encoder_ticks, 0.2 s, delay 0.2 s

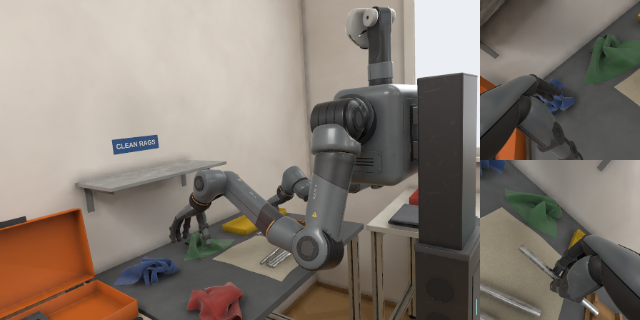R joints 23 29 -63 112 -2 -79 69, 477 -5 76, 2 -1 -100, 99 10 2, 5, tips 17 35 123, 24 57 125, 6 56 124, -13 55 121. L joints -5 20 1 121 14 -79 13, 505 338 134, 1 0 -100, -100 -9 -1, 96, tips 17 13 122, 29 -106 123, 6 -107 125, -18 -107 121. Torso joints 730. Base. Camera -297 927 502, 69 -71 -13, -72 -69 -8
2311,2384,1327,3325,2026,1146,2829,5,17,35,123,24,57,125,6,56,124,-13,55,121,1995,2275,2063,3426,2207,1155,2191,96,17,13,122,29,-106,123,6,-107,125,-18,-107,121,730,0,0,2048

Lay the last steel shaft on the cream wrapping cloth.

2348,2270,1287,3233,2048,1110,2844,0,21,63,111,23,42,118,6,50,121,-13,50,119,1994,2275,2062,3426,2207,1154,2191,96,17,13,122,29,-106,123,6,-107,125,-18,-107,121,730,0,0,2048
